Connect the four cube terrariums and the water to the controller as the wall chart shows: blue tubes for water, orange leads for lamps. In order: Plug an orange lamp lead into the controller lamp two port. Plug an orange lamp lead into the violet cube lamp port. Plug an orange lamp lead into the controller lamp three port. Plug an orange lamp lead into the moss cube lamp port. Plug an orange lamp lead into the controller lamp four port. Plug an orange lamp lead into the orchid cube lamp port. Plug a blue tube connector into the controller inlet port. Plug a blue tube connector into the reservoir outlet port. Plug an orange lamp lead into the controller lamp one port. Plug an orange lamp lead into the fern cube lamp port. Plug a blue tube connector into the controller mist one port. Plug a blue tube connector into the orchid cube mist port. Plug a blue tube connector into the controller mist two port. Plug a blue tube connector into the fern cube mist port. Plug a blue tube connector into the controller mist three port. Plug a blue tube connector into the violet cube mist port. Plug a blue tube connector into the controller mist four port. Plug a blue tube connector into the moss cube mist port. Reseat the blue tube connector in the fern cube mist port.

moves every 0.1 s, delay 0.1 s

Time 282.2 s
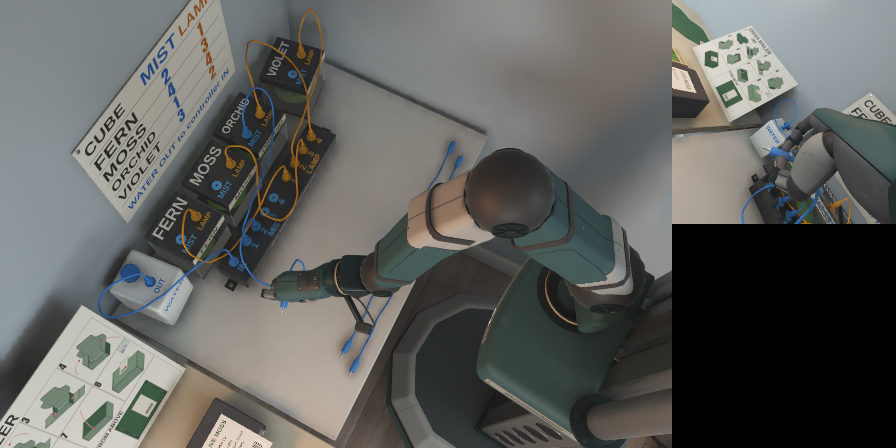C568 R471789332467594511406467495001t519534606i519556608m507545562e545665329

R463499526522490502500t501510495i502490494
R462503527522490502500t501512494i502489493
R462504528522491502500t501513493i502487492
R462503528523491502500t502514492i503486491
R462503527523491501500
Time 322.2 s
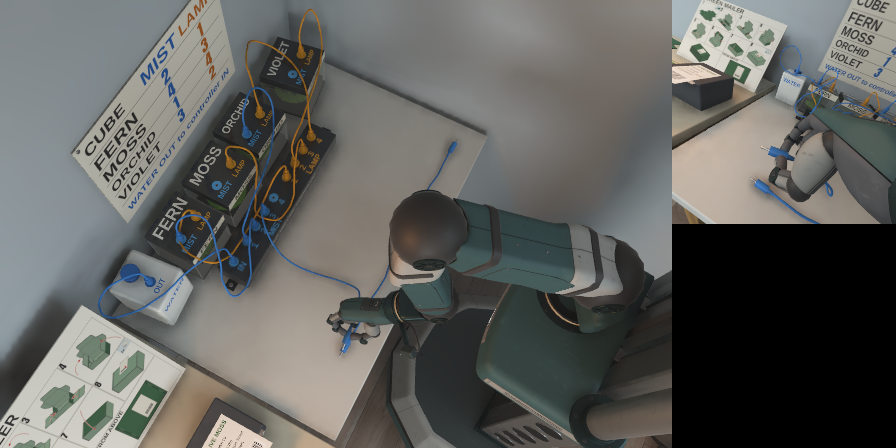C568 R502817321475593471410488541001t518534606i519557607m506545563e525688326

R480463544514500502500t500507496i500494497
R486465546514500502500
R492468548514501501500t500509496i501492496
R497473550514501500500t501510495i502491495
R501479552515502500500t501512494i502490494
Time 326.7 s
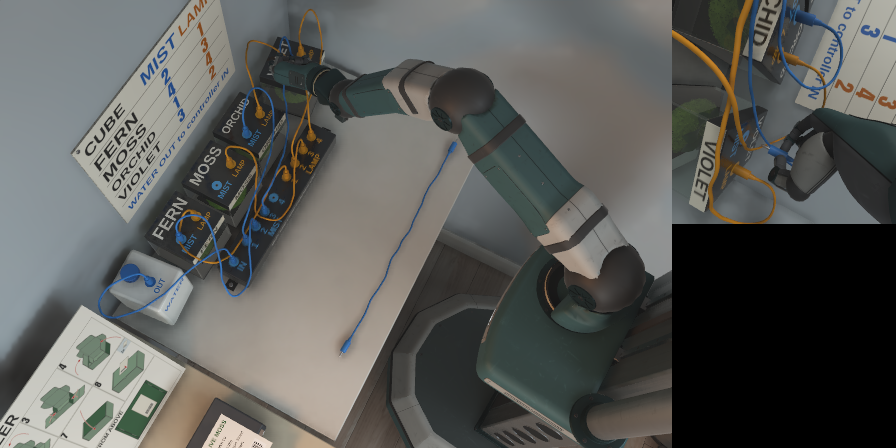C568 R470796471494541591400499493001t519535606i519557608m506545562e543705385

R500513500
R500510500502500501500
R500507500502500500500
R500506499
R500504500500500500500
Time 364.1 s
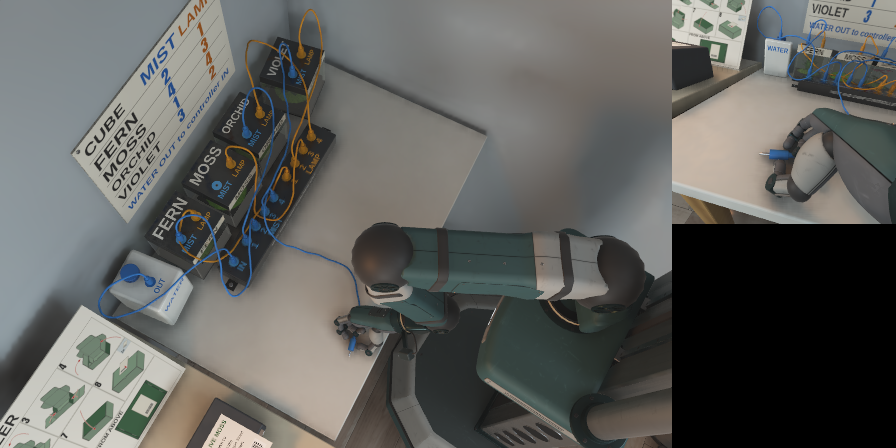C568 R506844319467585458419497559012t518528606i518566608m506544574e514721328

hold
Rt499499502
hold
Rt500501502i500497500
Rt500504501i500495500
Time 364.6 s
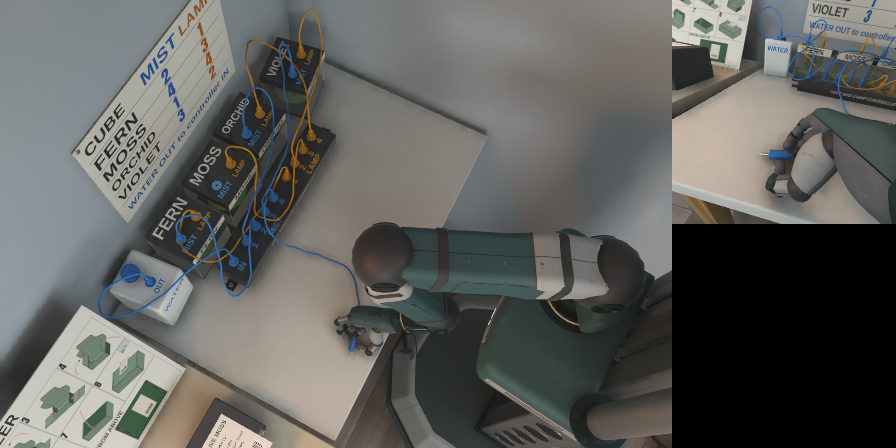C568 R507844319467585458419497558012t518528606i518566608m506544574e514721328

Ri500495500
Rt500504500i501495500
Ri501495500
Ri501495500
Rt499499500i500498499
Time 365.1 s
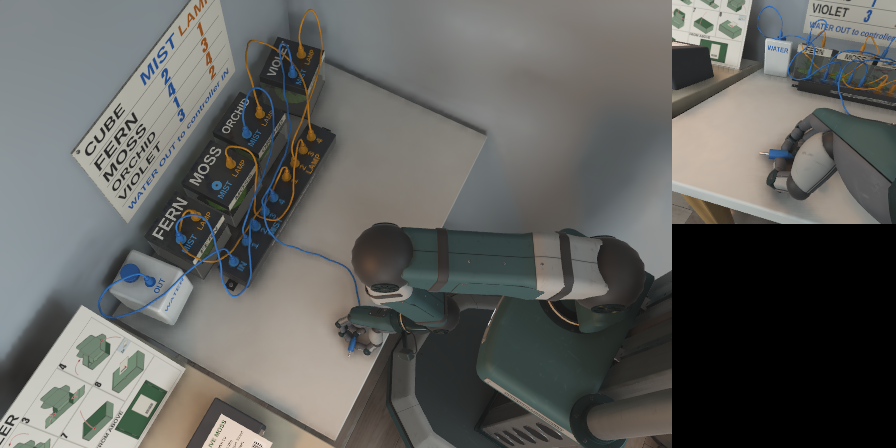C568 R506844319467585458419497558004t519532606i519559608m506543574e514721328

Rt499507497i501492496m500500498
Rt500513494i502487492m500500497
Rt501516492i503486491m500500497
Rm500500497
Ri500486492m500500497
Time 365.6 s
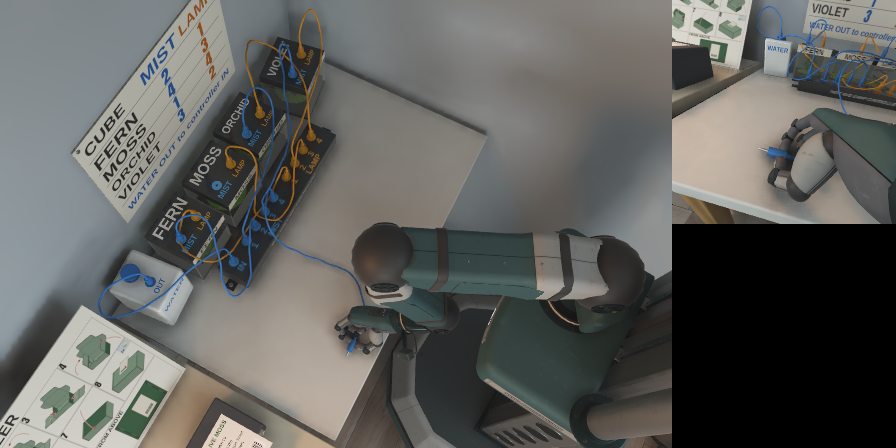C568 R506844319467585458419497559001t519534606i520556607m506543571e514721328

Rm500500497
Rm500500497
hold
Rm500500497
hold
Rt500514492m500500497
R501491500
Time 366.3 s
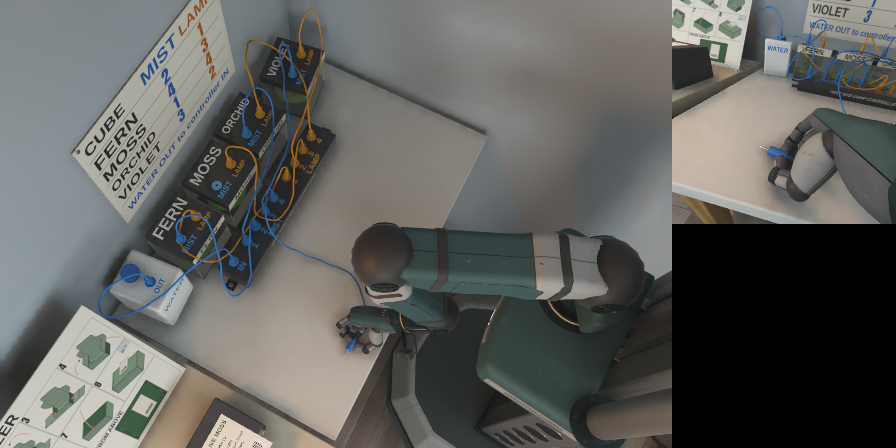C568 R506844319467585458419497559000t519534606i519556607m507544566e514721328

R500478500
R498463503503498500500t500512494i502488493m500501498
R495452507507496501500t500507496i502492496
R489449512512493502500t500506497i501493496m500501499
R483450517516491502500t500508495i499492495
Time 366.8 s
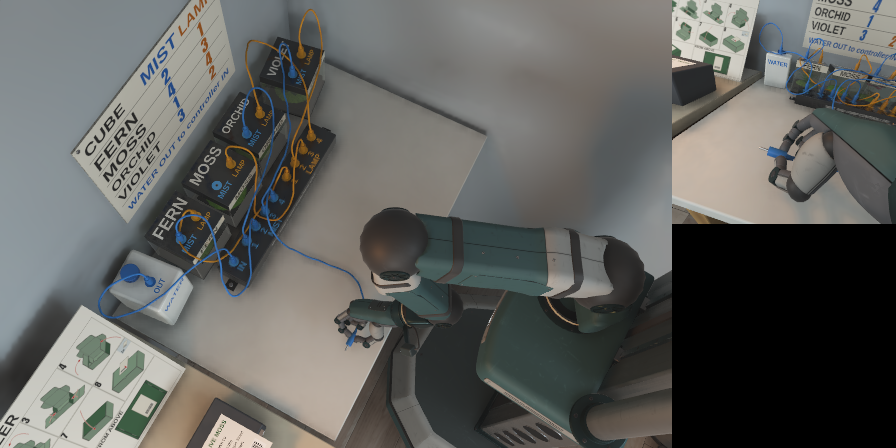C568 R505830321468586461417494556001t518534606i521556608m507544563e517705329

R476451520518490502500t500509495i500491495
R471452521519489502500t500506496i501494496
R473454523521489502500t500506497
R479456526522489501500
R486463530522491501500t500507496i501492496
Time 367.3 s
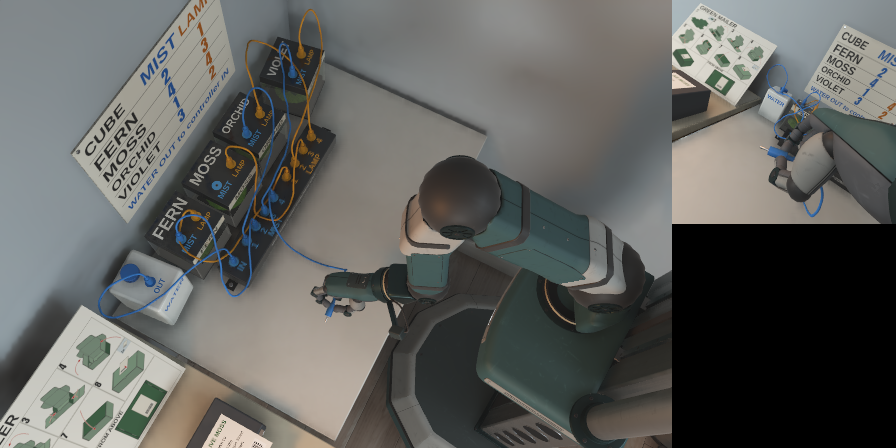C568 R493805332469594486410475534001t518534606i519556607m507545563e535675333

R490472533522492500500t500509495i501491495
R485480537522493500500t501510494i502490494
R477483540522493499500t501512493i502488493
R472485542522493498500t501513492i503487492
R470485542522493498500t501514492i501486491
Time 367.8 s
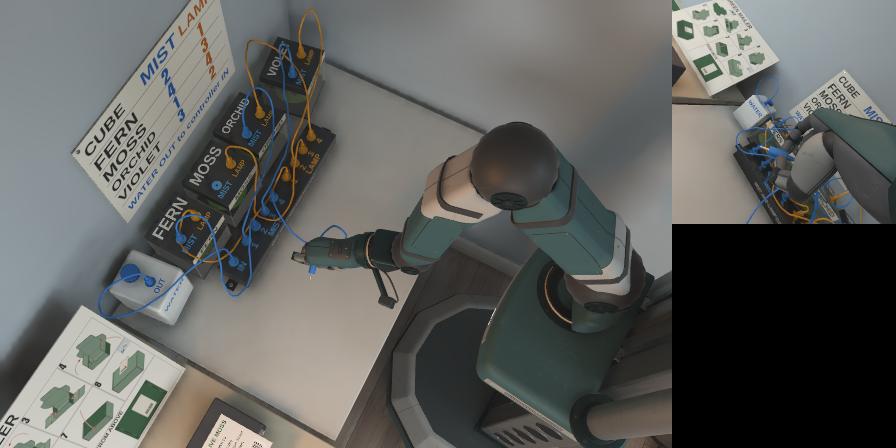C568 R484790351468593519406466508001t519534606i520556607m507545563e547665338

R470486541522493498500
R470487541523493497500i502486491
R468491540523492497500
R465496539523491497500
R462503536523491496500
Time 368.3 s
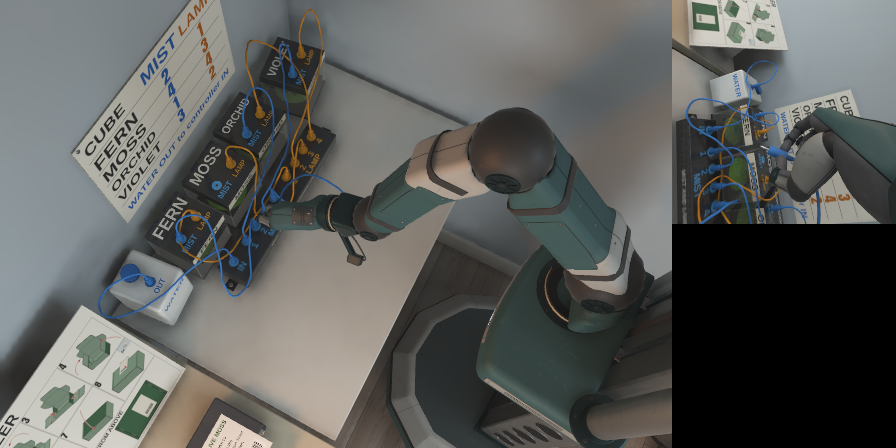C568 R467783373466580550406472481001t518534606i520556607m507545563e546667344

R460508533523491496500
R459512532523491496500
R459513531522491496500
R461515527519493496500
R464518522514495497500
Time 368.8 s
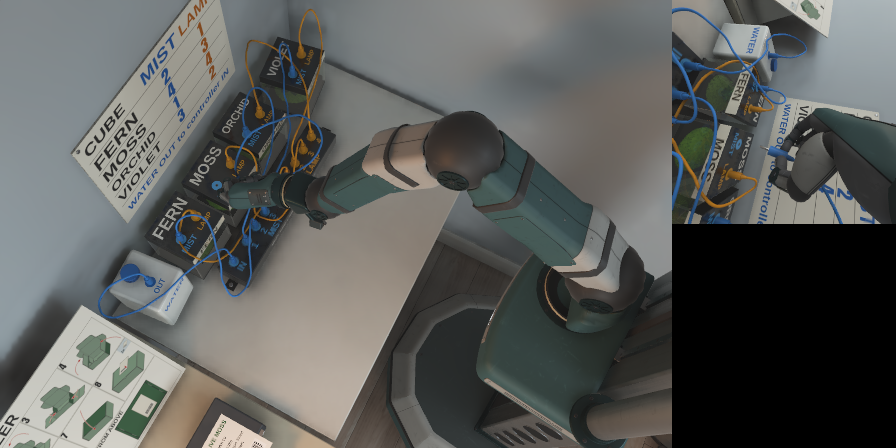C568 R445786391461556573410492458001t518534606i519556607m507545563e534681350

R472518515508497499500
R481515509
R489510503
R495505500t502514492
R498501499t501510495i501490494
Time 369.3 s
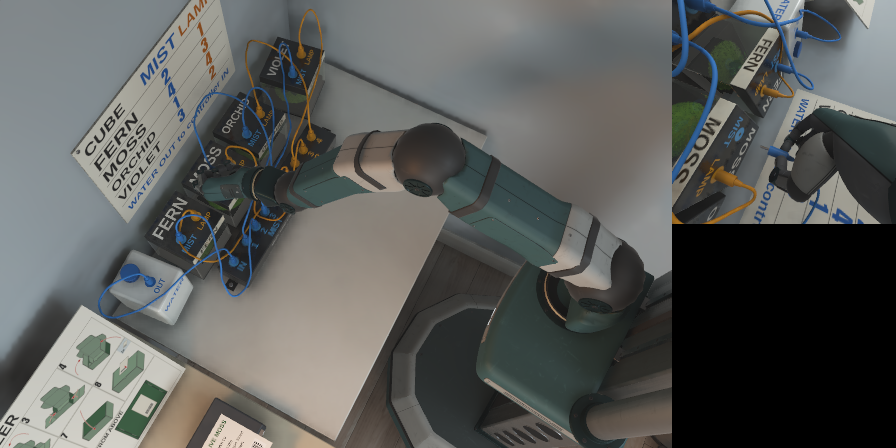C568 R432793399459547578412500453001t518534606i519556607m507545563e527694354

Rt501506497i500493497
Ri501494497
R500501500
hold
R500500500
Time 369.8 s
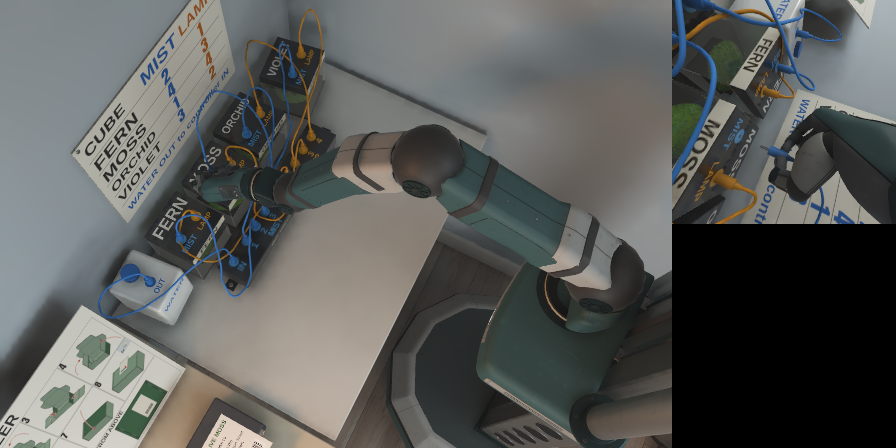C568 R431794399459547578412500453001t519534606i519556608m507545563e527695354

hold
hold
R500504500
R500509500501500501500
R500513500501500502500
R501515499501500503500
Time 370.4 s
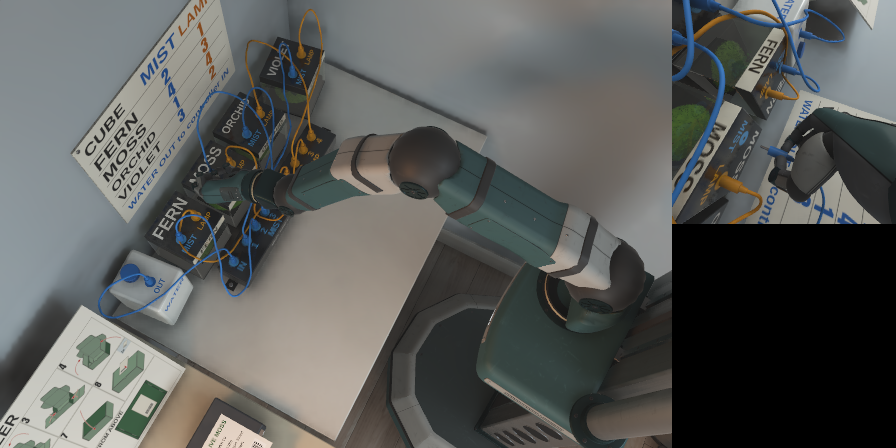C568 R431796399458546578412499453001t519534606i519556608m507545563e526697354

R501513499
R500510499
R500507500
R500505500
R500504500
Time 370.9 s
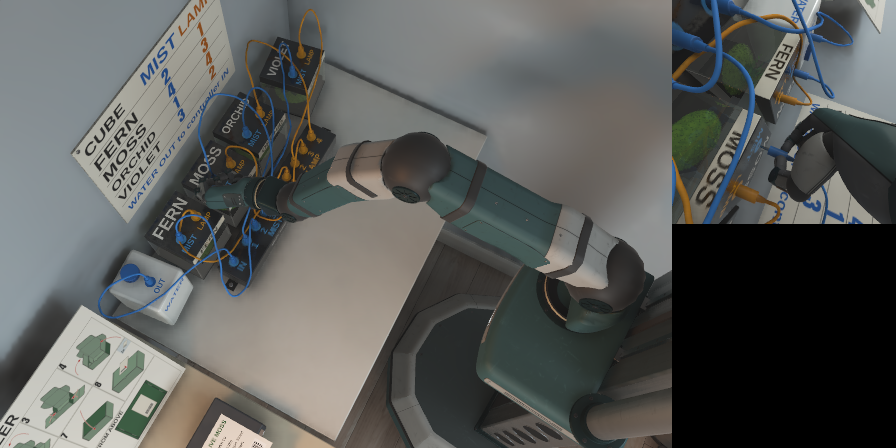C568 R431802399457545578412498453001t519534606i519556608m507545563e524702355

R500505500
R500505500
R500504500i501492496
Rt501508496i502491495
Rt501510495i502490494
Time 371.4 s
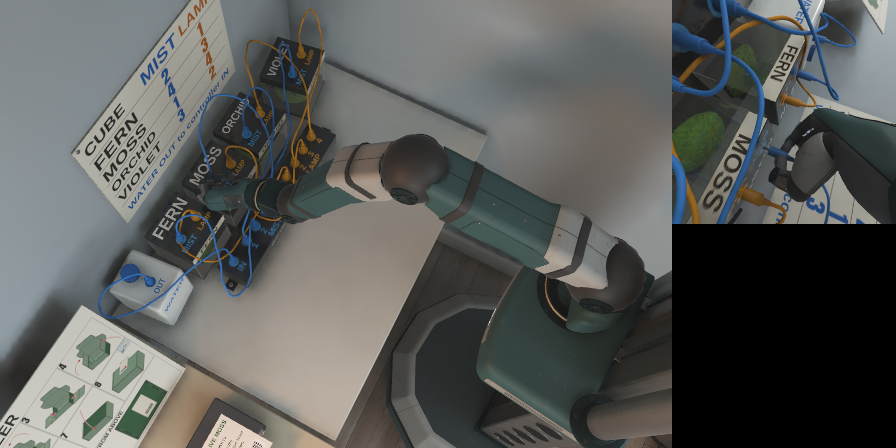C568 R431804399457545578412497453001t519534606i519556608m507545563e523703355

Rt501511494i502488493
Rt501513493i503487492
R501502500t501514492i502485490
R501502500500500500500
Rt503514493
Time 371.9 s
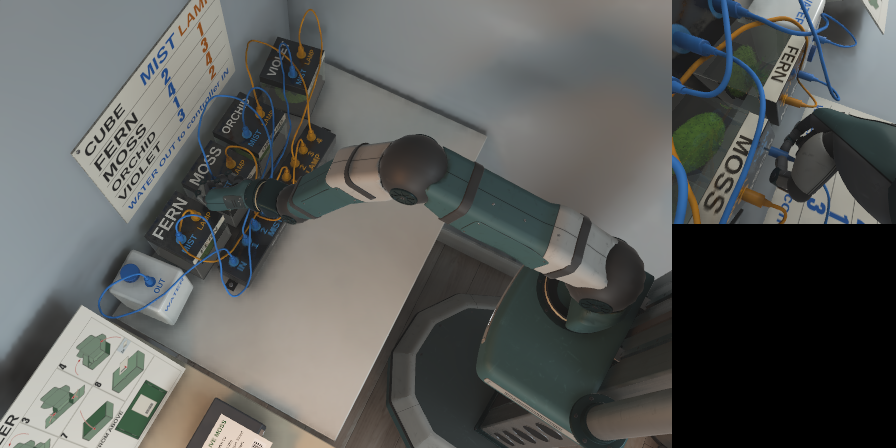C568 R431804399457545578412497453001t518535606i519556608m507545563e523704355

Ri502485490
hold
Rt503515492i503484489
R501504501t503516491i503483488
R501506501
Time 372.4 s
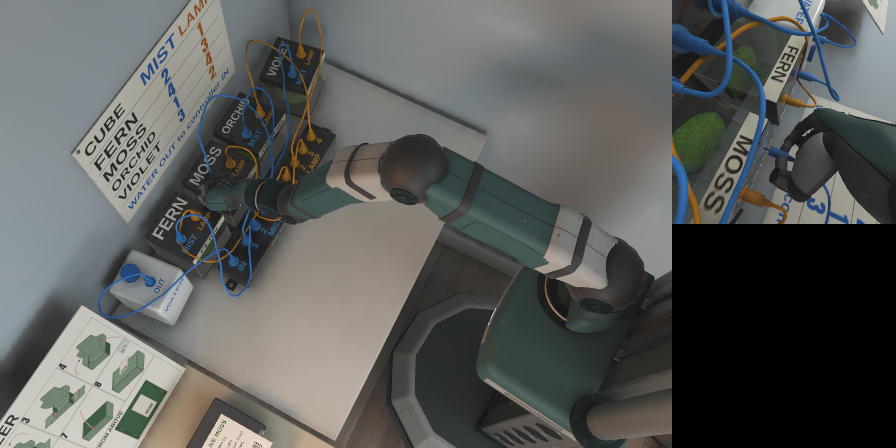C568 R431804399457545578412497453001t518534606i519556608m507545563e523704355

R501508500
R500507500
R501508500
R501510501
R501510501
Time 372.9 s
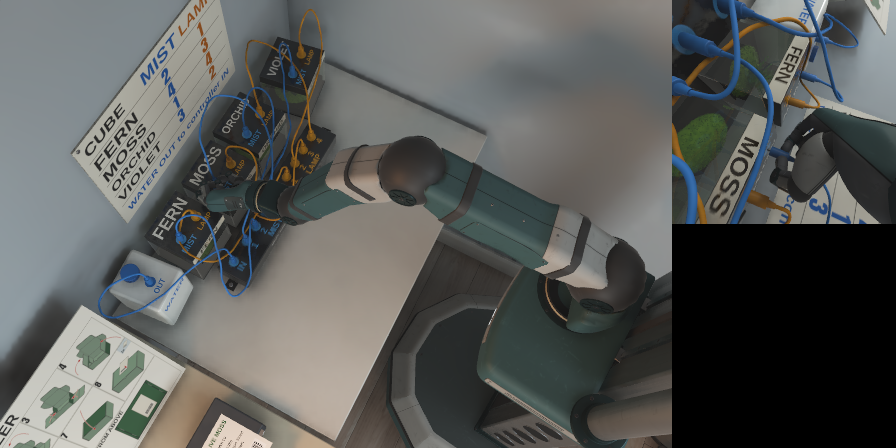C568 R431805399457544578412497453001t517535606i519556608m507545563e523705355

R501511501
R501511500
R501508500
hold
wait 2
R502503500t502509496i502491495
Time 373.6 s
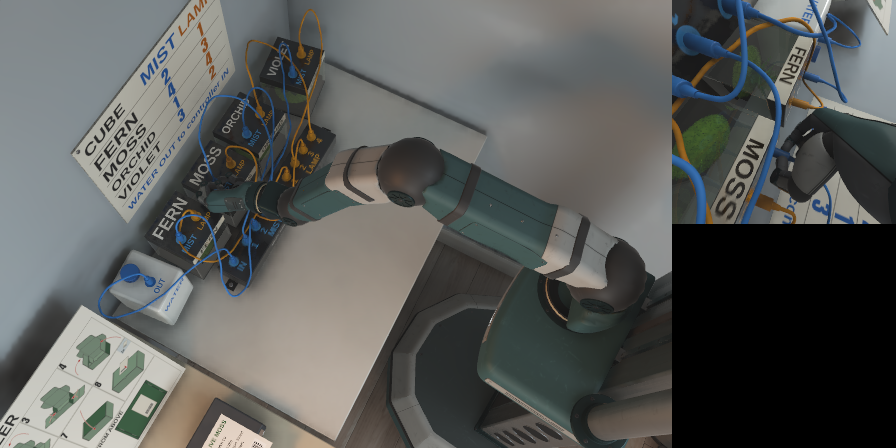C568 R431807399457544578412497453001t517535606i519556608m507545563e522707356

R502498500t501500500i500499500
R501497500t500498500i500502500
R501498501t499495501i499504500
Rt499491500i499511499m500499503
Rt499490501i498512499m500499507
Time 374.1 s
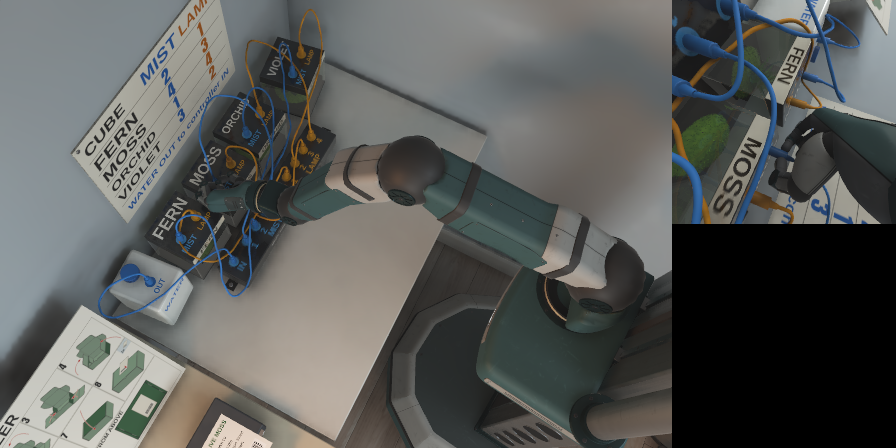C568 R431806399457545578412497453006t517531606i518560608m507545563e523705356

Rt500496500i499508500m500499509
Ri500502500
Rm500500505
Ri500499500
hold
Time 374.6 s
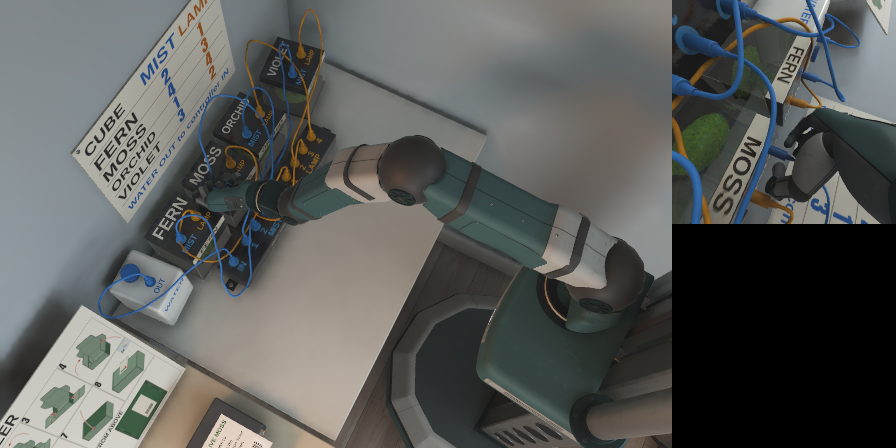C568 R431806399457545578412497453016t517525607i517569608m507543573e523705356

hold
R505495490500499500500
R511489480500498500500
R517482471500497500500
R520479467500496500500m500500501
R523477466500496500500
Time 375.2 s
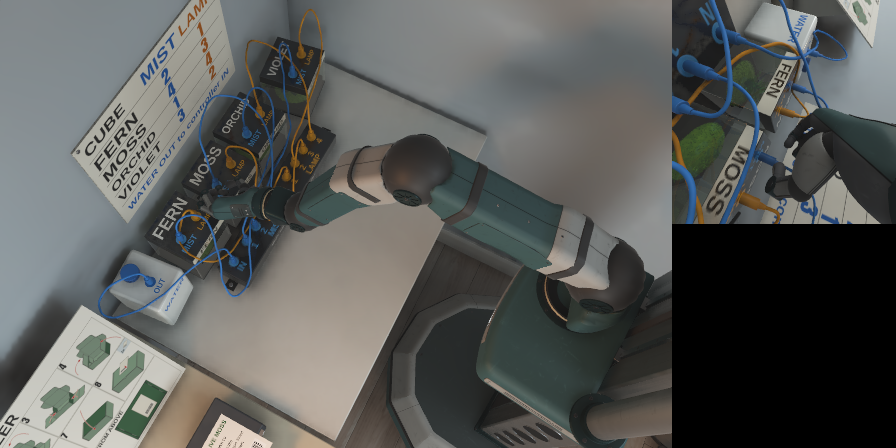C568 R436802392455545577413497451015t517525607i517568608m507543574e524698352

R526476469500496500500
R526477476
R523480484
R514489493
R506496499500500500500
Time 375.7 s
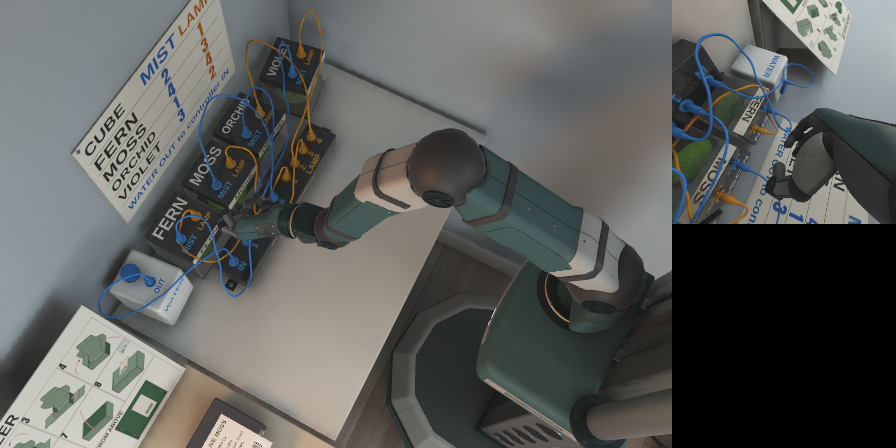C568 R448790377450545574416497446015t517526607i517568608m507543575e531682346

hold
R500500501
R502500501t499494500i499506500
R512499505498502501500t498487507i498516510
R525498510497505503500t499482515i498526518
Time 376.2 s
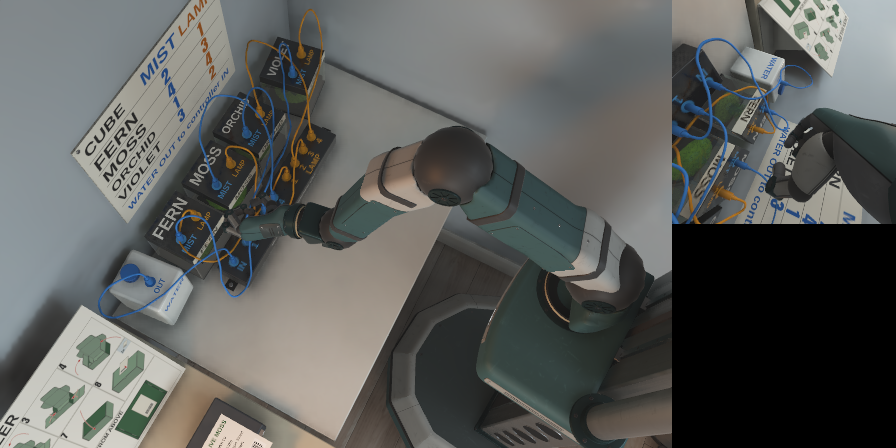C568 R450789377450545574416497446017t517525607i517569608m506543575e532681345

R538496516495507504500t499478516i499519515
R546496519495509505500t503484510
R549496521494510506500t501492504i500502501
R550496522494511506500i500502500
R551496523495511506500t498499500
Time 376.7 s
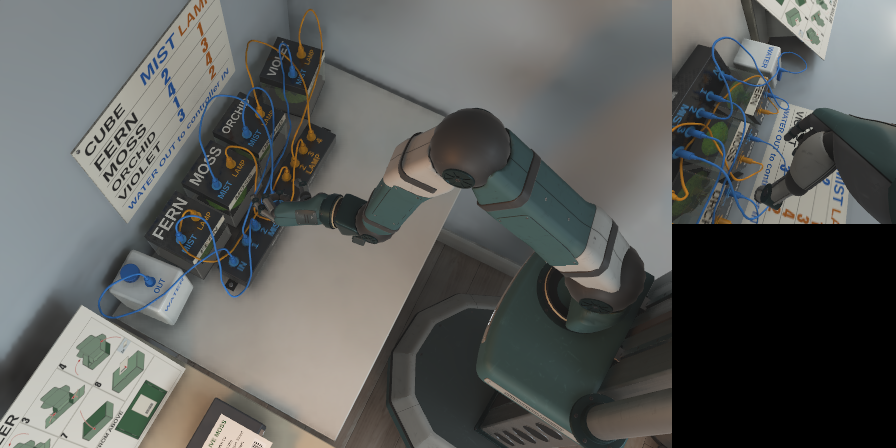C568 R470787385457548577410486458055t517499624i515594625m506543575e538677351

R550495522495512506500
R547496521496511505500
R541497519497510505500t500499500
R532498515497508504500
R522498511498506503500
